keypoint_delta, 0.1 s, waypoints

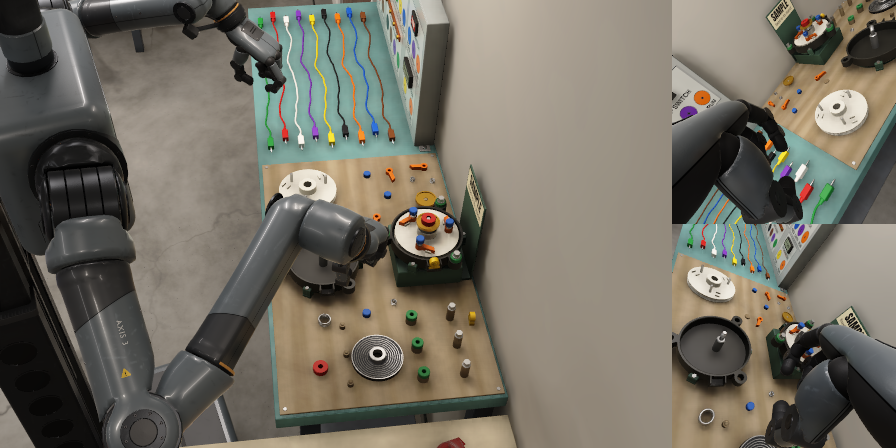R 37 990 811, -1 100 0, 48 0 88, 16, tips 17 24 108, 26 69 109, 6 44 75, -13 40 67. L -143 988 1276, 0 100 -1, -95 0 32, 16, tips 17 -24 107, 26 -69 109, 6 -44 75, -13 -41 67. Base. Camera 1148, 1 74 67, 100 -1 0

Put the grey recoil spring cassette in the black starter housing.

R497500501507500503502500495t500499500i500500500m500500500r500500500 L499500501496500501505500498t500501500i500500500m500499501r500501500 B500500415
